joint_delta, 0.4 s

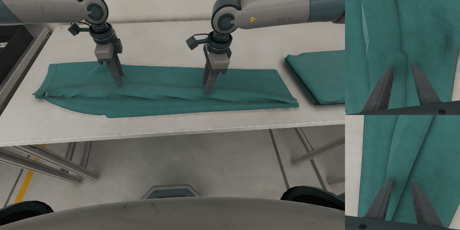R joints 104 37 -107 115 -84 77 -16, 540 -159 42, 0 0 -100, 100 3 0, 39. L joints 104 37 -109 103 98 -78 156, 603 190 43, 0 0 -100, 100 3 0, 39. Torso joints 581. Base. Head -3 57. Camera 125 -3 492, 54 -3 -84, -5 -100 0

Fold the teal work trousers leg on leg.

R482499493500479489504500 L481500495501480515505500 B500500500 E499500
